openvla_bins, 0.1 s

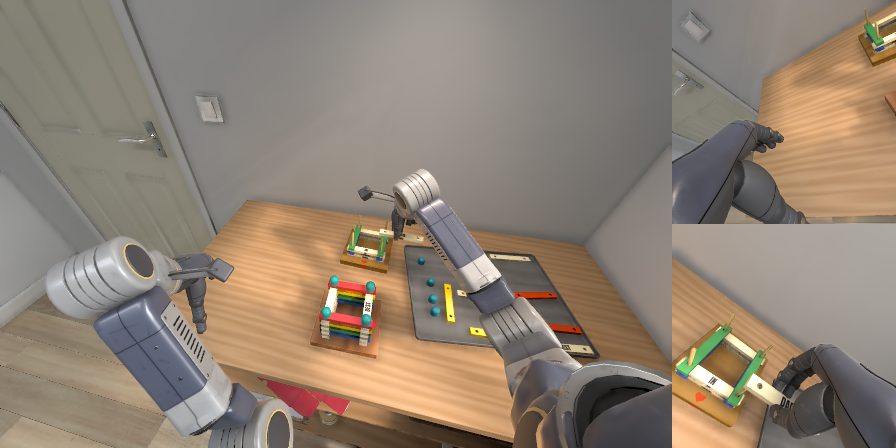R 171 24 717, 0 77 64, 27 -61 74, 13, tips 15 33 124, 24 61 125, 6 60 125, -10 43 56, -22 41 51. L -243 142 492, 0 77 64, 13 63 -76, 96, tips 15 12 123, 21 -106 124, 4 -106 125, -13 -107 122, -28 -104 102. Base. Camera 626, 0 -77 -64

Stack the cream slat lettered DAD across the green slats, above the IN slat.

111 124 133 127 130 130 0 128 128 128 128 128 128 128 128 128 128 128 128 128 128 128 128 128 128 128 128 128 255 128 128 128 128 128 128 128 128 128 128 128 128 128 128 128 128 128 128
